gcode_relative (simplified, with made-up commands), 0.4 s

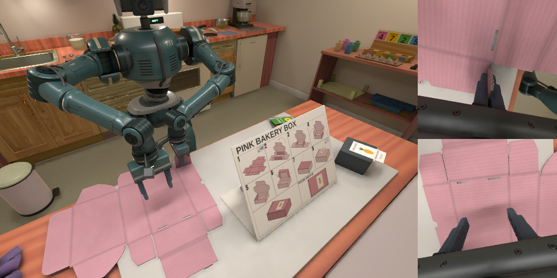R 579 -231 915, 14 2 -99, -1 -100 -2, 70. L 440 -87 838, 1 0 -100, -99 12 -1, 2. Base. Camera 1007 -310 1426, -66 42 -61, 55 84 -1

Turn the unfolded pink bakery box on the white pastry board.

T2 G91 G1 X8.8 Y64.0 Z0.8 A0.4 B0.2 C-24.5 S3.5
